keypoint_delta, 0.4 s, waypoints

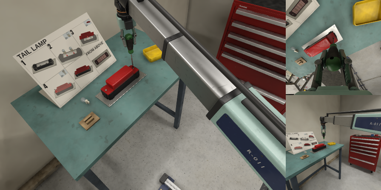R -98 513 730, 0 100 0, 95 0 33, 32. Base. Camera 733, -5 78 62, 100 7 0

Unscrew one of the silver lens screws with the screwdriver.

R499497501512500514490500483 B500500500
